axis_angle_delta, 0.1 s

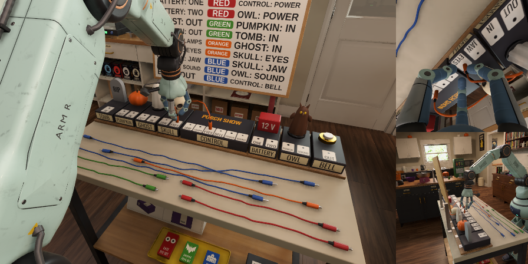R 578 98 97, 17 5 -98, 95 25 18, 23, tips 0 -20 147, 17 10 147, -17 10 146. Base. Camera -41 -224 491, 77 30 -56, 36 -93 0

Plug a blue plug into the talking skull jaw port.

position: -2.5 -0.7 1.4; rotation: 0.03 0.99 -0.15 0.1; gripper: 2.2; thumb: 0.0 0.1 0.0; index: 0.0 0.0 0.0; middle: 0.0 0.0 0.1
base: 0.0 0.0 0.0
